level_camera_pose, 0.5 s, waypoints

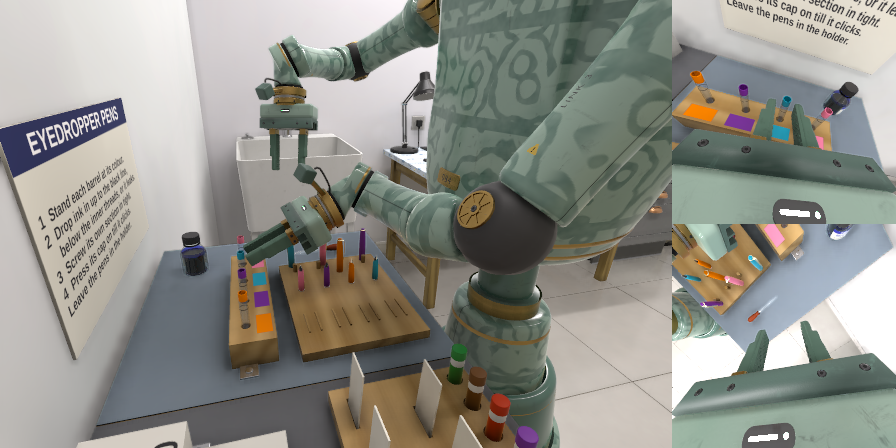R -100 187 762, -3 97 -25, -98 2 21, 46. L -134 276 535, -86 42 -28, -32 -1 95, 24. Base. Camera 367, 0 39 92, 100 0 0
R475547441497597475402502521046 L466569384414542472468499595024 B500500500

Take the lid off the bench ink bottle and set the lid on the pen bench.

R457553427498599485463513592046 L481567373409540511511498599024
